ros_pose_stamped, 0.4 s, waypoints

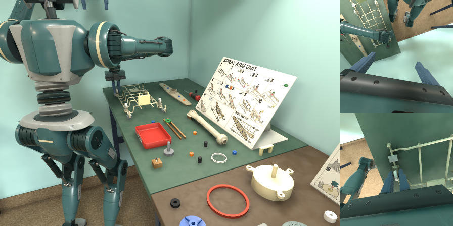R 339 -102 44, 1 0 -100, 54 -84 0, 15. L 351 -27 493, 0 2 -100, -1 100 2, 110. Base. Camera -817 -623 466, 89 16 -42, 17 -98 0
right_pose: {position: {x: 0.3389, y: -0.1015, z: 0.0440}, orientation: {x: -0.960, y: -0.281, z: -0.006, w: 0.000}}
right_gripper: {position: 0.0147}
left_pose: {position: {x: 0.3509, y: -0.0266, z: 0.4929}, orientation: {x: 0.007, y: -1.000, z: -0.008, w: 0.002}}
left_gripper: {position: 0.1100}
base: {forward: 0.0000, left: 0.0000, turn_left: 0.000}

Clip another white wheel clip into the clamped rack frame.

right_pose: {position: {x: 0.3382, y: -0.1025, z: 0.0407}, orientation: {x: -0.959, y: -0.285, z: -0.006, w: -0.001}}
right_gripper: {position: 0.0000}
left_pose: {position: {x: 0.3510, y: -0.0267, z: 0.4929}, orientation: {x: 0.007, y: -1.000, z: -0.008, w: 0.002}}
